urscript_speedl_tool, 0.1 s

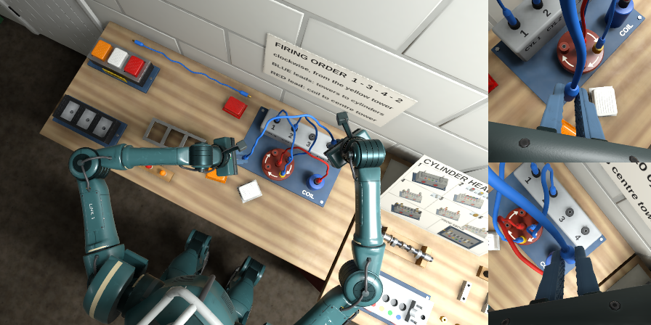R 256 914 208, -6 95 31, 81 -13 57, 14. L -10 1031 195, 52 84 14, 10 10 -99, 15. Base. Camera 1236, -1 99 17, 100 1 0

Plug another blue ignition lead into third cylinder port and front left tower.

speedl(in_tool([0.030, 0.051, 0.227, -0.01, 0.55, 0.32]), a=5) # right
rq_move(255) # right
speedl(in_tool([0.072, 0.037, 0.163, -0.03, 0.40, -0.37]), a=5) # left
rq_move(255) # left
set_base([0.000, 0.000, 0.00])
